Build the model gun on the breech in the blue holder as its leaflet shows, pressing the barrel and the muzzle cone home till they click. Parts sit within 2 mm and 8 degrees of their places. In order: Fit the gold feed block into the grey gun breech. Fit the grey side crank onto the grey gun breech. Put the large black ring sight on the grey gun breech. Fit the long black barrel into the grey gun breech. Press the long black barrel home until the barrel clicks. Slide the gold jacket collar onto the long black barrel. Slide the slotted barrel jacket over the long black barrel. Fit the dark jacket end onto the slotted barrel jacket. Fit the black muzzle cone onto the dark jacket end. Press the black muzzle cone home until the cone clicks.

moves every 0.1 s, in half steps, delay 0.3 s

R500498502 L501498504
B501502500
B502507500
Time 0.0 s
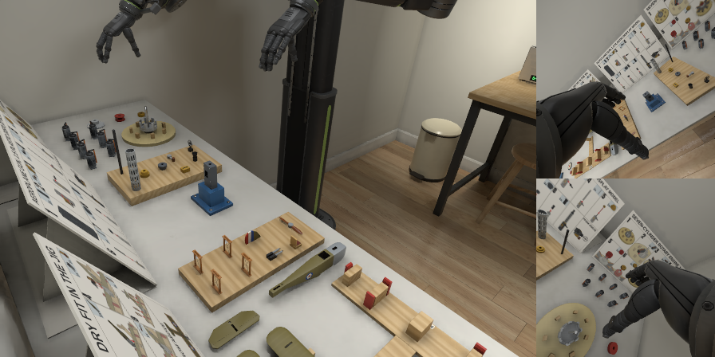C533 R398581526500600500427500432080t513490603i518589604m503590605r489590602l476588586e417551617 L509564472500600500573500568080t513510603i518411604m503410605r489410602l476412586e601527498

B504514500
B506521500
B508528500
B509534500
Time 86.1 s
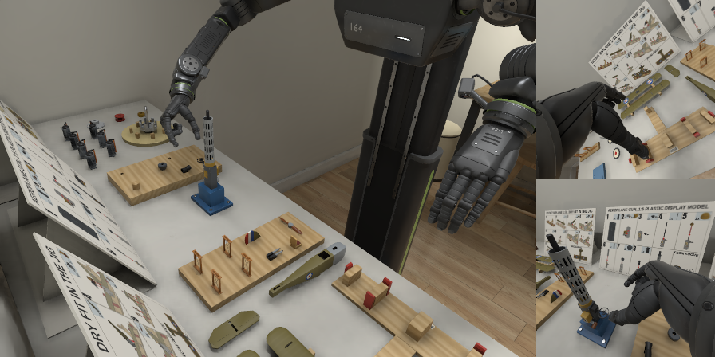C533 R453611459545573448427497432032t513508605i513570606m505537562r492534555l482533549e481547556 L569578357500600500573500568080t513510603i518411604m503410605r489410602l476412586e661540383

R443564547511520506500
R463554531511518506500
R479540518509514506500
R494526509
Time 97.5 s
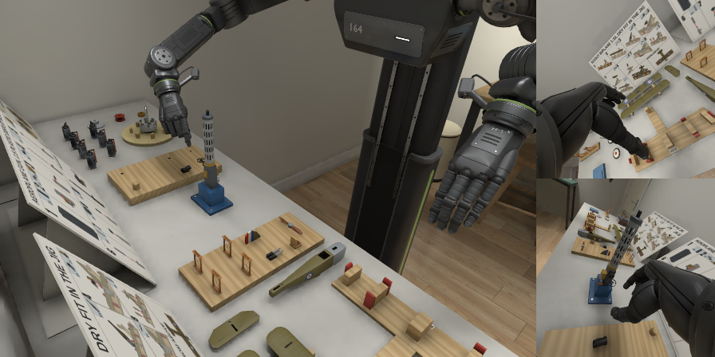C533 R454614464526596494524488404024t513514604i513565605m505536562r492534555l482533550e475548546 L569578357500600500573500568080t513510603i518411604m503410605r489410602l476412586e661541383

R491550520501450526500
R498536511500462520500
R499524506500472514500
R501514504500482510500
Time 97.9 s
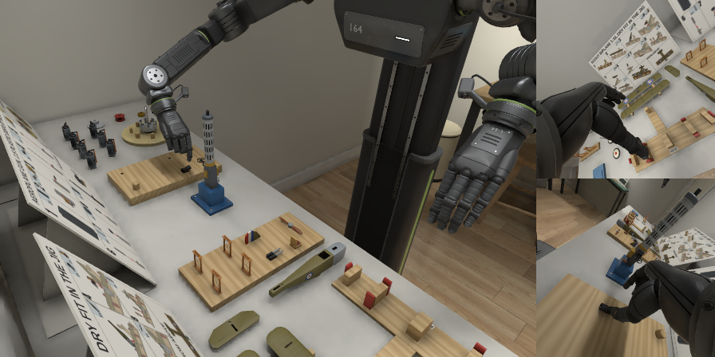C533 R450628470509600499559494419024t513514604i513565605m505536562r492534555l482533550e475555539 L569578357500600500573500568080t513510603i518411604m503410605r489410602l476412586e661541383

hold
R502502502501496504500
hold
hold
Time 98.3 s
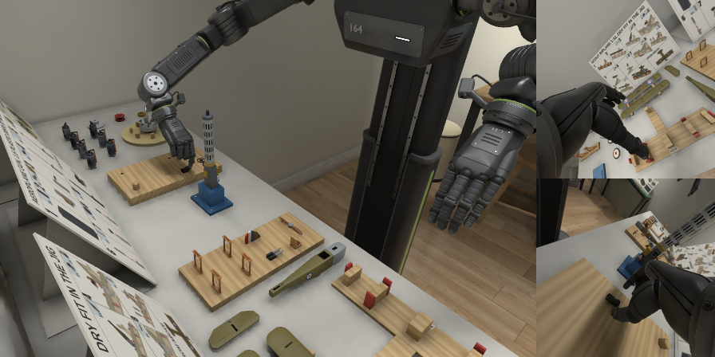C533 R450633471501600500572499430024t513514604i513565605m505536562r492534555l482533550e475558536 L569578357500600500573500568080t513510603i518411604m503410605r489410602l476412586e661541383

hold
R500508500504498497500t500504500i500495500
R500518500505496495500
R502524500505496493500t500504500i500495500
R502522500t500503500i500495500
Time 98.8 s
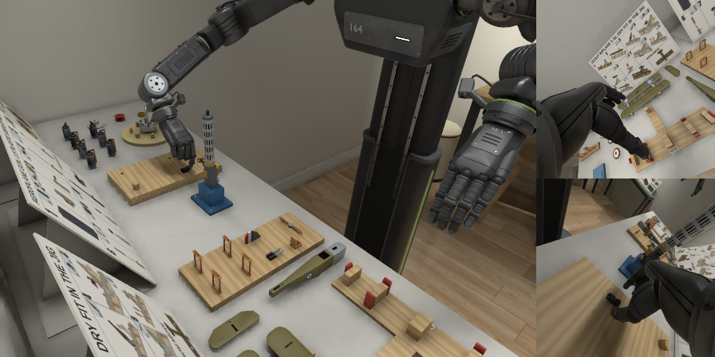C533 R450633471500600500572500431024t513514604i513565605m505536562r492534555l482533550e475558536 L569578357500600500573500568080t513510603i518411604m503410605r489410602l476412586e661541383

R502518502t500503500i500495500
R502514502t500503500i500495500
Rt499503500i500495500
Rt499504500i500495500
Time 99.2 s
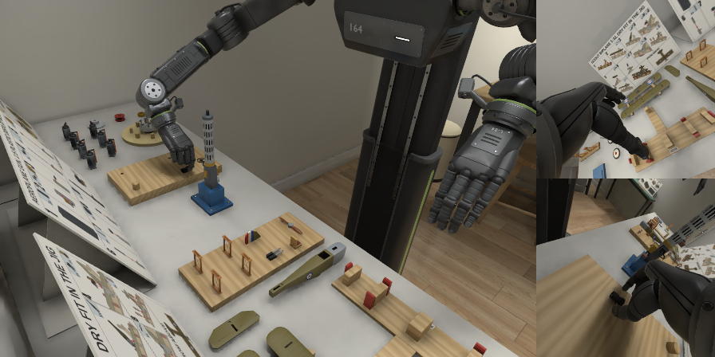C533 R450637471503600503574500432017t513518604i513559605m505536562r492534555l482533550e475560531 L569578357500600500573500568080t513510603i518411604m503410605r489410602l476412586e661540383

Ri501494500
Rt500504500i501494500
Rt500504500i501493499
Rt500504500i500493499
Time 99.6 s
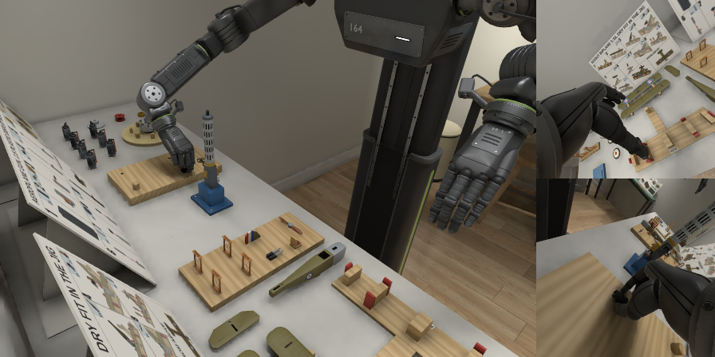C533 R450638471503600503574500432011t512522604i513554606m505536562r492534555l482533550e475561530 L569578357500600500573500568080t513510603i518411604m503410605r489410602l476412586e661541383

Rt500504500i500496500
Rt501503499i501495498
Rt501507498i502492497m500500498r500500498l500500498
Rm500500497
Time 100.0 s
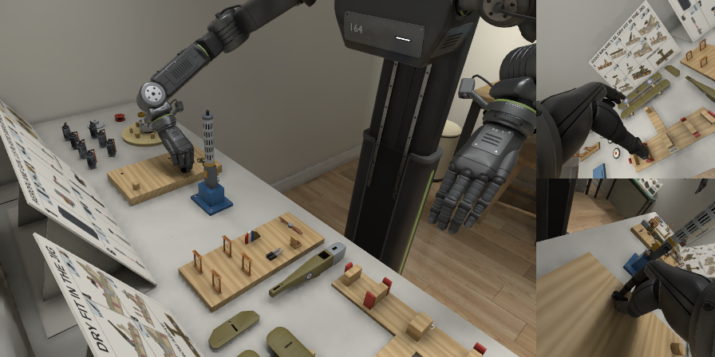C533 R450638471503600503574500432004t512526604i513549606m505536562r492534555l482533550e475561530 L569578357500600500573500568080t513510603i518411604m503410605r489410602l476412586e661540383

Rt501508498i501491497r500500497l501500498
Rm500500497l501500498
Rm500500497r500500498
Rt501508498r500500498l500500498
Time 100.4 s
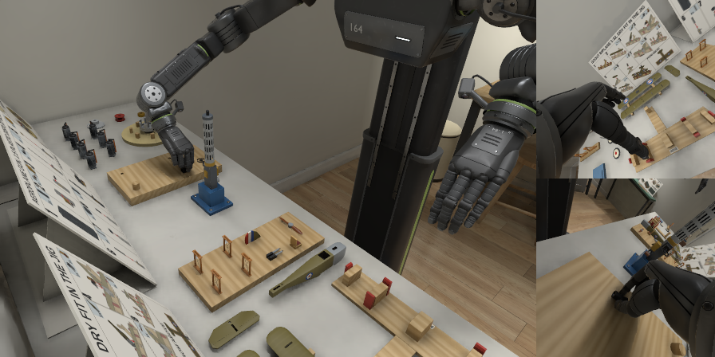C533 R450638471503600503574500432003t513526604i514548606m505536560r492534554l482533548e475561530 L569578357500600500573500568080t513510603i518411604m503410605r489410602l476412586e661540383

R500498502
R500494502m500500498r500500498l500501498
R500488502
R500484502
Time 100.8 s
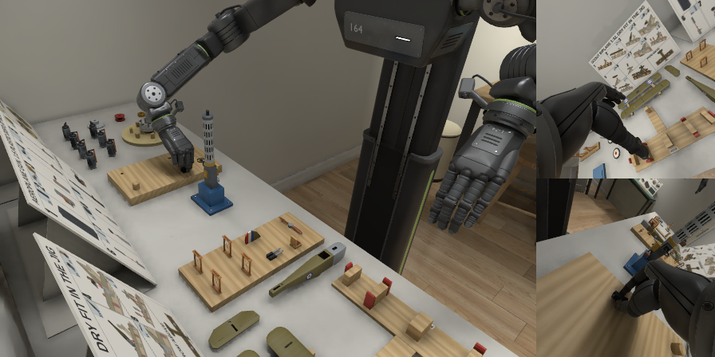C533 R450638471503600503574500432003t512526604i513548605m505537557r492534551l482533546e475561530 L569578357500600500573500568080t513510603i518411604m503410605r489410602l476412586e661541383

R500480502m500501499r499501499l500501499
R502480500e493486505
R502480500
R500484502
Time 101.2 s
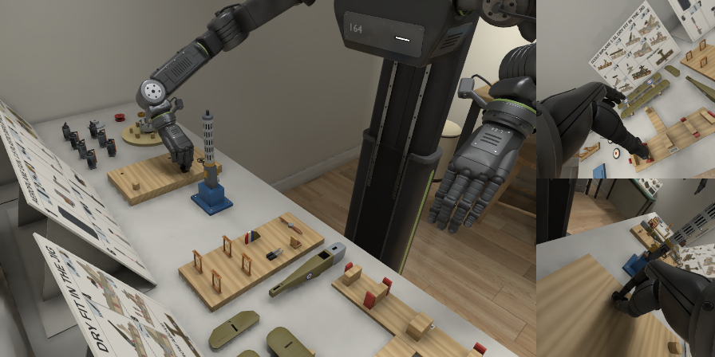C533 R450636472503600503574500432003t512526604i513548605m505537555r492534549l482534544e475560531 L569578357500600500573500568080t513510603i518411604m503410605r489410602l476412586e661541383

R500488502
hold
hold
hold
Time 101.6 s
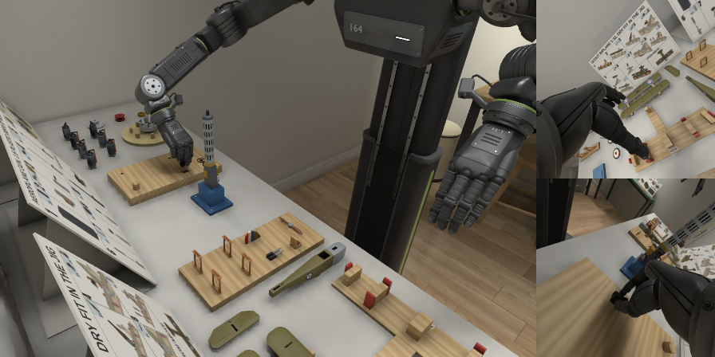C533 R450633472503600503574500432004t512526604i513548605m505538555r491535549l482535544e474558533 L569578357500600500573500568080t513510603i518411604m503410605r489410602l476412586e661540383

R502496500
R502492500500498502500
R502482502500498512500
R504470501498496523500
R510448500494494538500
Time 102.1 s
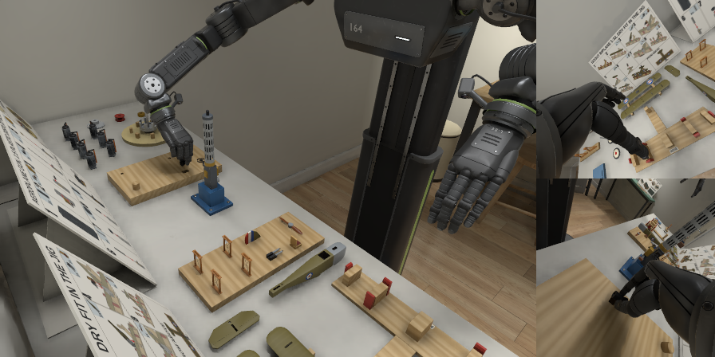C533 R450633471503600503574500432004t512526604i513548605m505538555r491535549l482535544e474557533 L569578357500600500573500568080t513510603i518411604m503410605r489410602l476412586e661540383

R517428495491494550500
R526406485486496559500
R534392476479500565500
R543384466469502564500
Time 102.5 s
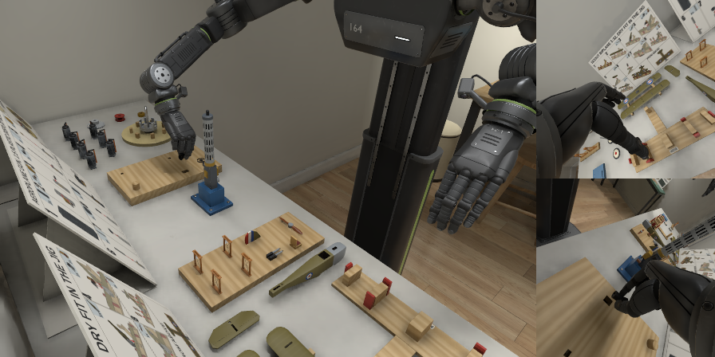C533 R450626471486599501575511434004t512526604i513548605m505538555r491535549l482535544e474553539 L569578357500600500573500568080t513510603i518411604m503410605r489410602l476412586e661540383

R550384459460502560500
R555388454450498551500
R554396450443492543500
R552408450435484532500
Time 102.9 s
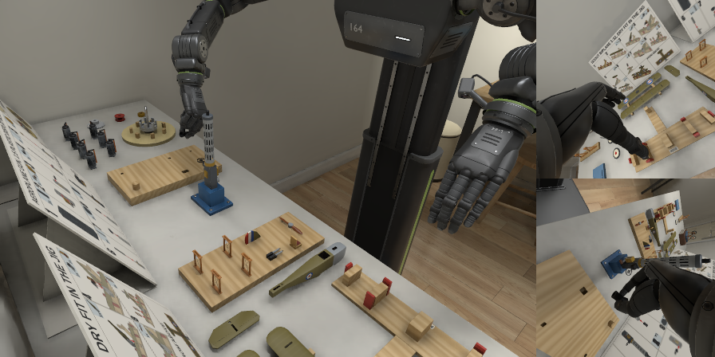C533 R454607466449585489566531431004t512526604i513548605m505538555r491535549l482535544e475540552 L569578357500600500573500568080t513510603i518411604m503410605r489410602l476412586e661540383

R547424455433476524500
R538444465442470514500
R532462474451468509500
R524476477459468507500
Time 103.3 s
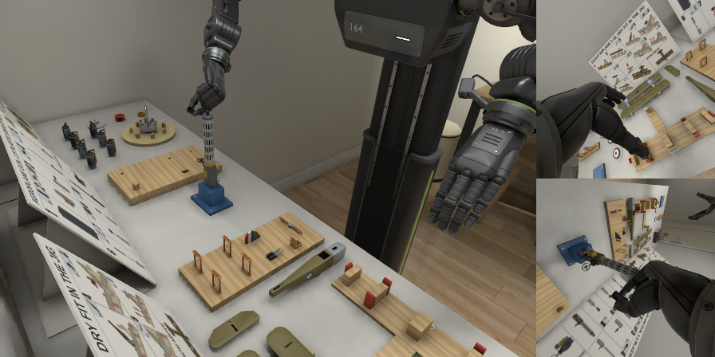C533 R462588456431561461562521424004t513526604i513548605m505538555r491535549l482535544e477530559 L569578357500600500573500568080t513510603i518411604m503410605r489410602l476412586e661540383

R519484482459462507500
R514488487455458508500e573628522
R509494492451452511500
R505500495451450513500
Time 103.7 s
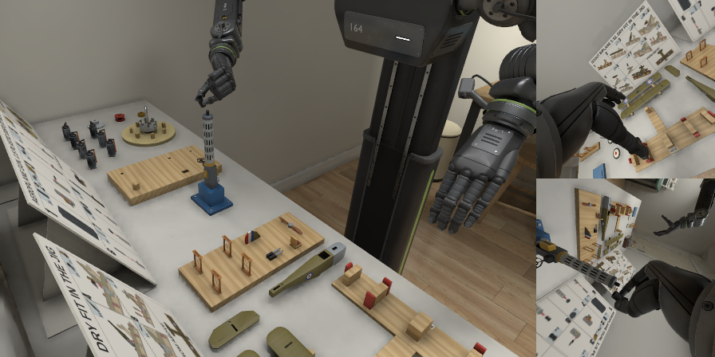C533 R469580450439540432575503434004t513526604i513548605m505538555r491535549l482535544e480530562 L569578357500600500573500568080t513510603i518411604m503410605r489410602l476412586e661540383

R503504493456452514500
R501508494463456511500
R499510496473466509500
R500508500481476507500
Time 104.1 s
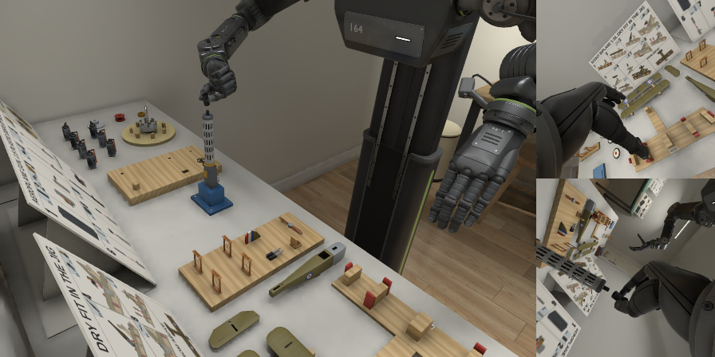C533 R471578447461514409591493460004t513526604i513548605m505538555r491535549l482535544e492552564 L569578357500600500573500568080t513510603i518411604m503410605r489410602l476412586e661540383

R500506502487484506500
R500504502492490503500
hold
R500500500498498500500
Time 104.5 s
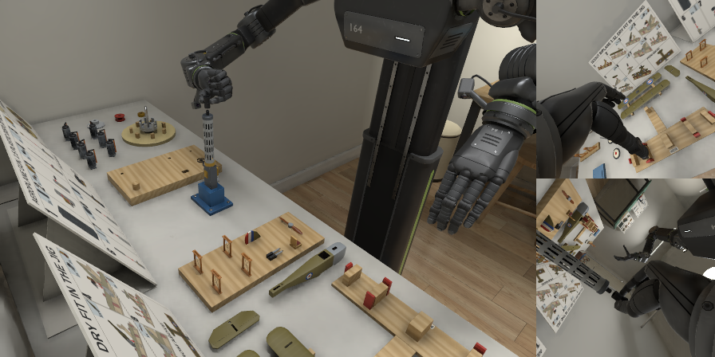C533 R472580446480497402598493480004t513526604i513548605m505538555r491535549l482535544e494564556 L569578357500600500573500568080t513510603i518411604m503410605r489410602l476412586e661540383

hold
R500500502
hold
hold
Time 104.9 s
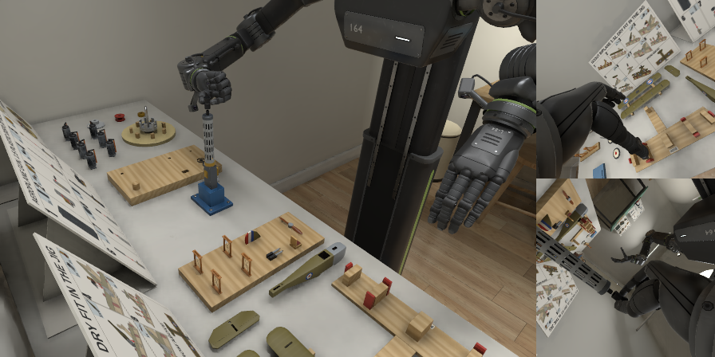C533 R472580446484494402599494484004t513526604i513548605m505538555r491535549l482535544e493565554 L569578357500600500573500568080t513510603i518411604m503410605r489410602l476412586e661540383

R500506502
R500514502
hold
hold
R502502502500500502500
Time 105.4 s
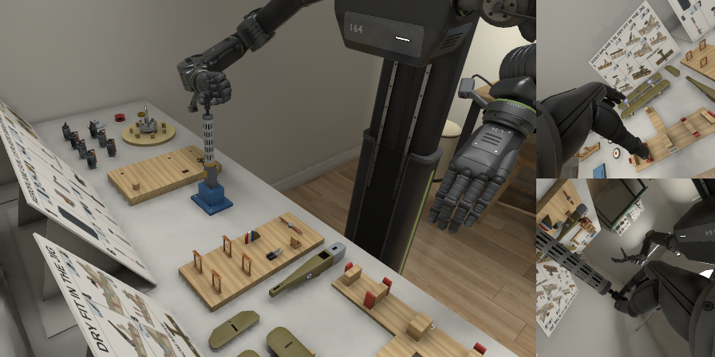C533 R472581446484494402599494484004t513526604i513548605m505538555r491535549l482535544e494566554 L569578357500600500573500568080t513510603i518411604m503410605r489410602l476412586e661540383

R502500502
hold
hold
R502502502
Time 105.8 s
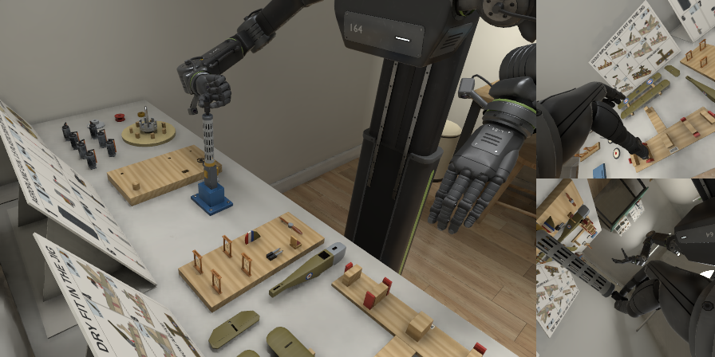C533 R472582446484494402599494484004t513526604i513548605m505538555r491535549l482535544e494566553 L569578357500600500573500568080t513510603i518411604m503410605r489410602l476412586e661540383

R502506500
R502508500
R500506500
R500504502
hold
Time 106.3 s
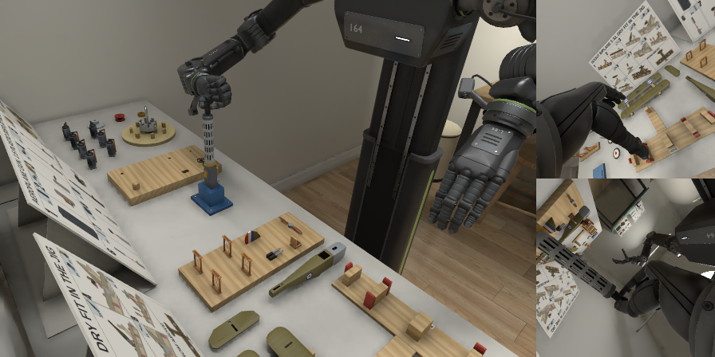C533 R472583446484494401599494484004t513526604i513548605m505538555r491535549l482535544e494566553 L569578357500600500573500568080t513510603i518411604m503410605r489410602l476412586e661540383

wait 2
Rt501504499i501496499
Rt501500500i500499500
Rt500499500i500501500
Rt500498500i500501500
R502498502t501498500i500502500
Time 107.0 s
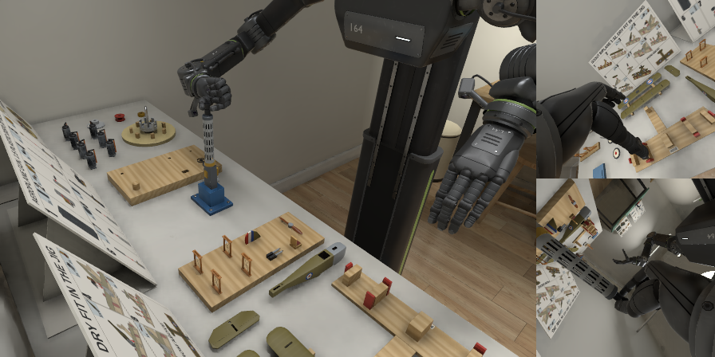C533 R472584446484494402599494484004t512526604i513548606m505538555r491535549l482535544e494567553 L569578357500600500573500568080t513510603i518411604m503410605r489410602l476412586e661540383

Rt500497500i499503500
Rt500495500i499508500m500499502r500500502l500499502
Rt500497500m500499503r500498503l500498503
Rt501499500r500499505l501498503
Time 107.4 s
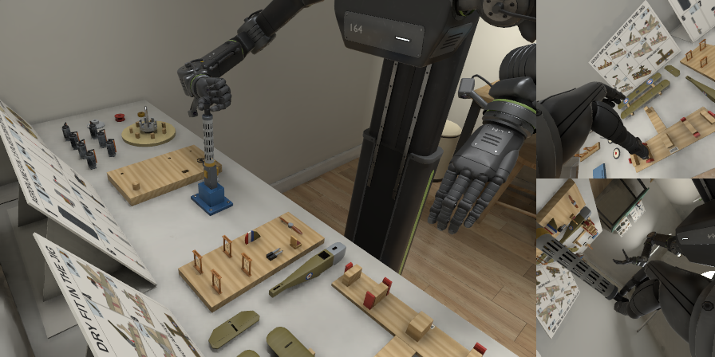C533 R472584446484494401599494484007t512524605i513550606m505538555r491535549l482535544e494567553 L569578357500600500573500568080t513510603i518411604m503410605r489410602l476412586e661540383

Rm500500502l501498503
Rm500500502r500501503
Rr500500502
R500498502m500500502l500500501
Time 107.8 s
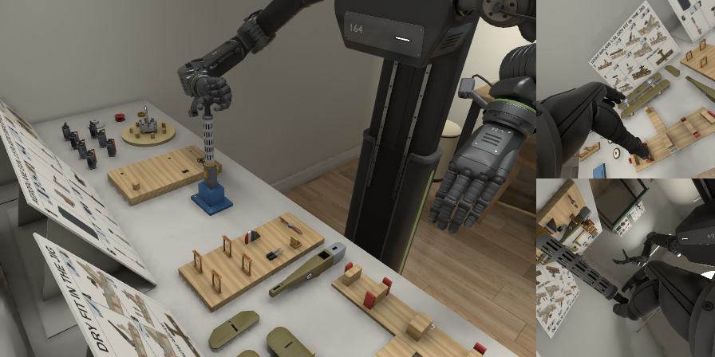C533 R472584446484494402599494484014t512520605i512557606m505537557r491533553l482533547e494567553 L569578357500600500573500568080t513510603i518411604m503410605r489410602l476412586e661540383

R500494502m500500502r500500501
R500488502l500501501
R502480502m500500502
R502476502503502495500
R502474502508504486500m500500502
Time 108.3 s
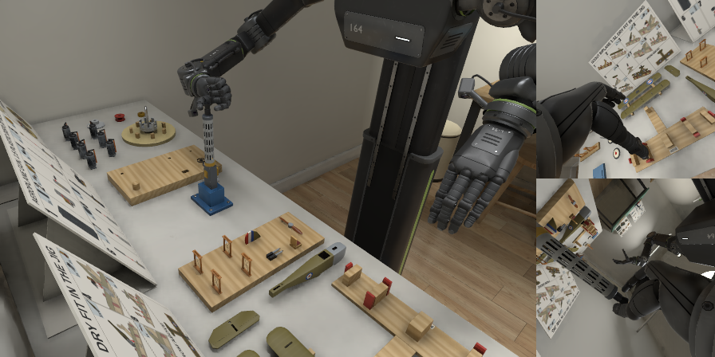C533 R472583446484494402599494484014t513521605i512558606m506536560r492533555l482532549e494567553 L569578357500600500573500568080t513510603i518411604m503410605r489410602l476412586e661540383

R502474502512508474500
R504472501513512461500
R505474503518518452500
R505476503521520444500
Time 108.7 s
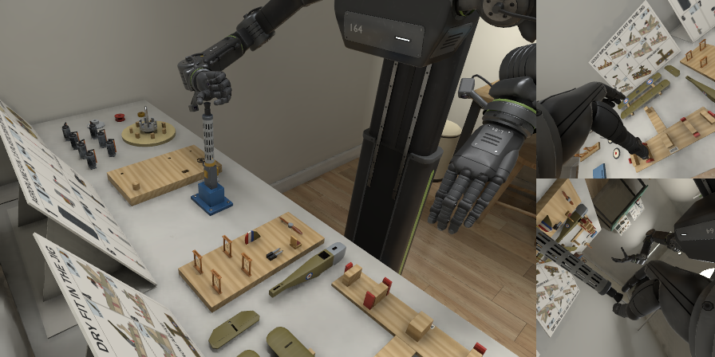C533 R472580446482497402598492483013t513521605i512558606m506536562r491534556l482533550e493564555 L569578357500600500573500568080t513510603i518411604m503410605r489410602l476412586e661540383

R505478503524520439500
R505480503523522437500
R505484503523522437500
R505486503523522437500
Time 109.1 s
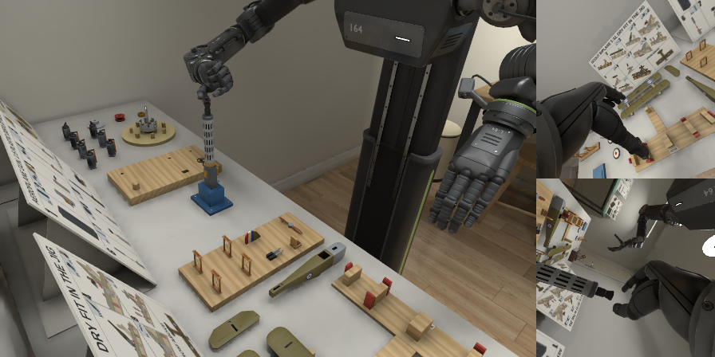C533 R472576446474514404590468471013t513521605i512558606m506536563r491534556l482533550e493559559 L569578357500600500573500568080t513510603i518411604m503410605r489410602l476412586e661540383

R503488504523522437500
R503490504523522437500
R503492504523522437500
R503494504523522437500
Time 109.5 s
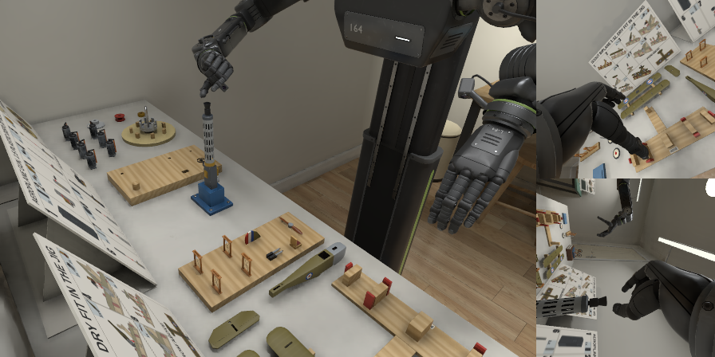C533 R472574447472538412567442454013t513521605i512558606m506536563r491534556l482533550e491552563 L569578357500600500573500568080t513510603i518411604m503410605r489410602l476412586e661540383

R500494502523522437500
R500496502523522437500
R500498502523520437500
R501498504525520437500
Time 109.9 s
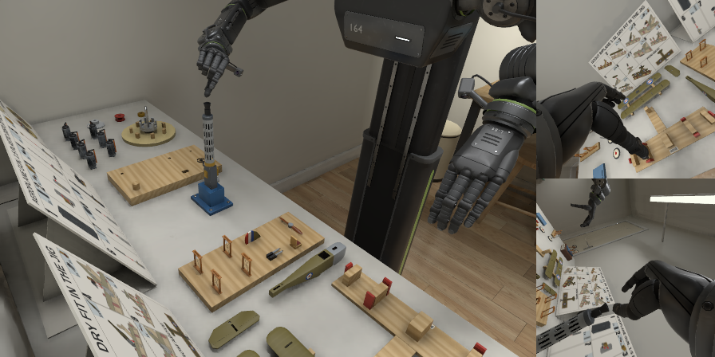C533 R472573447481561423534430437013t513521605i512558606m506536563r491534556l482533550e488544565 L569578357500600500573500568080t513510603i518411604m503410605r489410602l476412586e661540383

R499500504523520443500
R499500504518516454500
R500500502514512465500
R500500502513510469500
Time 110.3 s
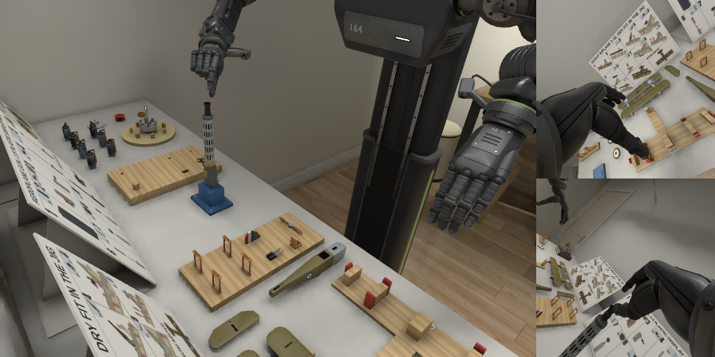C533 R473573448499576435498435424013t513521605i512558606m506536563r491534556l482533550e483534564 L569578357500600500573500568080t513510603i518411604m503410605r489410602l476412586e661540383

R498500502513512469500
R499500504513512469500
R499502504513510469500
R499502504513508469500
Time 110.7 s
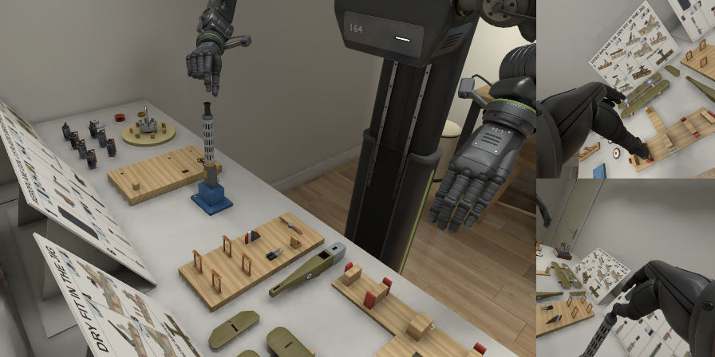C533 R473574448514581442476446419013t513521605i512558606m506536563r491534556l482533550e479527562 L569578357500600500573500568080t513510603i518411604m503410605r489410602l476412586e661540383

R500504502514510465500
R500506500518514454500
R500508500521518446500
R498508500519518446500
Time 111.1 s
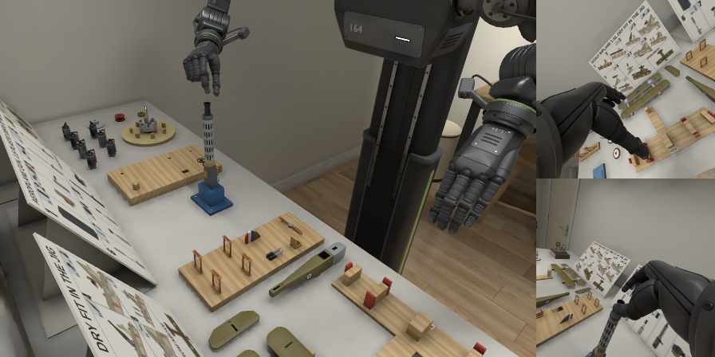C533 R473574449524581447460459418013t513521605i512558606m506536563r491534556l482533550e478524561 L569578357500600500573500568080t513510603i518411604m503410605r489410602l476412586e661540383

R498508502516516454500
R498508502514512465500e492504491
R498506502510508476500
R500504502505504485500
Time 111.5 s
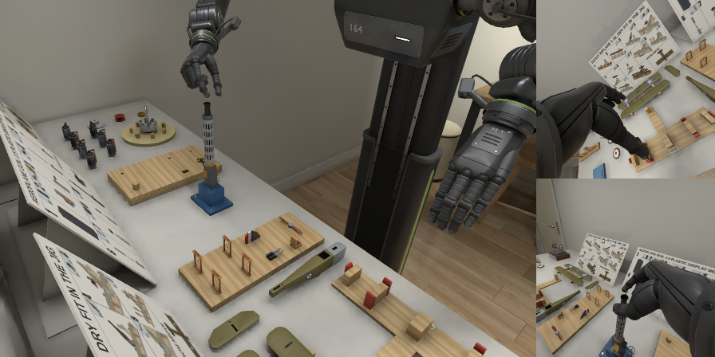C533 R473576449544577453444483419013t513521605i512558606m506536563r491534556l482533550e477526559 L569578357500600500573500568080t513510603i518411604m503410605r489410602l476412586e661540383

hold
R502500502502502498500
hold
hold
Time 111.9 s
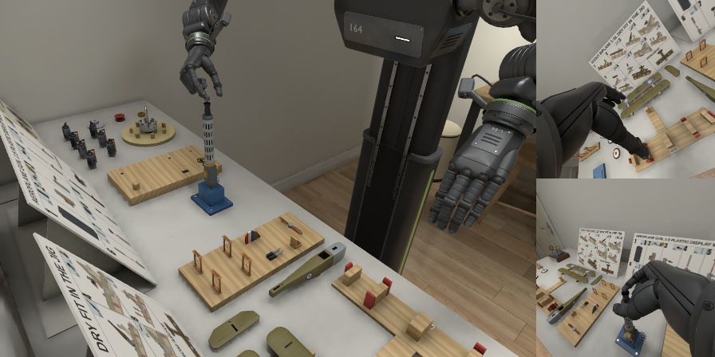C533 R473577449554571455437499422013t513521605i512558606m506536563r491534556l482533550e476527558 L569578357500600500573500568080t513510603i518411604m503410605r489410602l476412586e661541383

hold
R500500502
R500502502
R500504502
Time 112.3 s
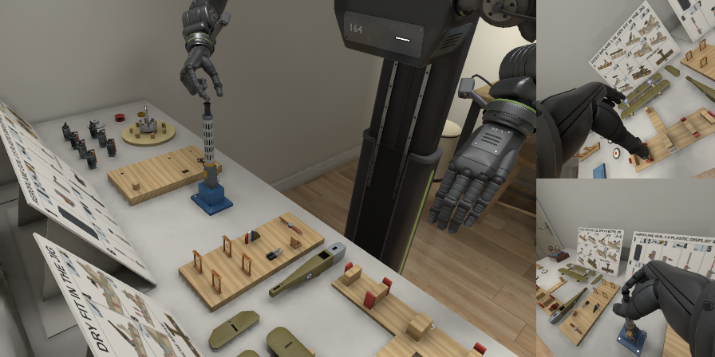C533 R473577449555571455437500423013t513521605i512558606m506536563r491534556l482533550e476527558 L569578357500600500573500568080t513510603i518411604m503410605r489410602l476412586e661541383

R500506502
R500506500
R500506500
R500508500i500501499
R500510500
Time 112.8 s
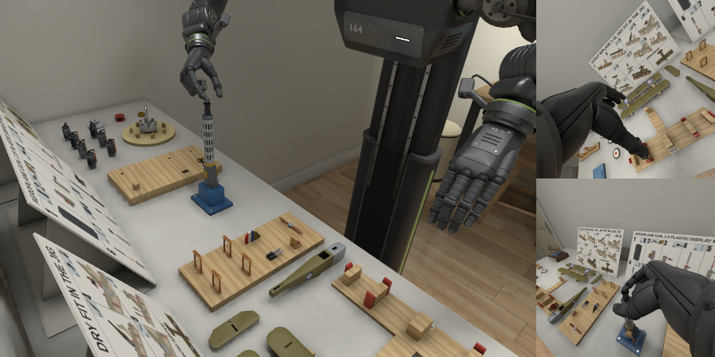C533 R473578449555571455437500422013t513521605i513558606m506536563r491534556l482533550e476527558 L569578357500600500573500568080t513510603i518411604m503410605r489410602l476412586e661541383

R500512500i499502500
R498512502i498503501
R498514502i498504501
R498516502i497505501
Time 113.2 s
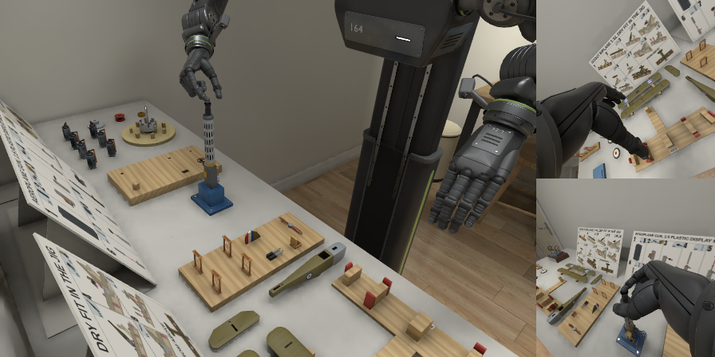C533 R473578449555571455437500423012t513521605i514555604m506536563r491534556l482533550e475528557 L569578357500600500573500568080t513510603i518411604m503410605r489410602l476412586e661540383

Ri497506501
Ri497507502
R500510502i496508502
R503506504i496509502
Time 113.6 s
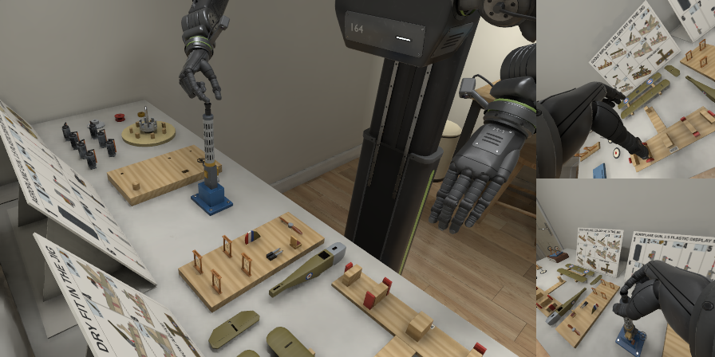C533 R472579448554571455437499423012t513521605i514554604m506536563r491534556l482533550e475528557 L569578357500600500573500568080t513510603i518411604m503410605r489410602l476412586e661540383

R503504504i496509502
R503500504i496508501
R503498504
R505496503
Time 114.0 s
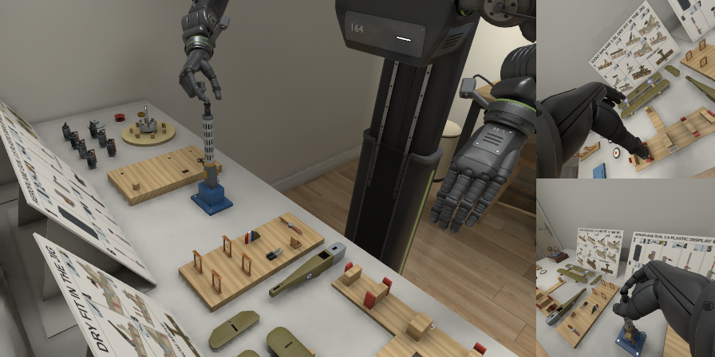C533 R472578448554571454437499423013t513521605i514556605m506536563r491534556l482533550e475528557 L569578357500600500573500568080t513510603i518411604m503410605r489410602l476412586e661540383

R504494501
R502494502i498501500
Ri499498500
Ri501495499
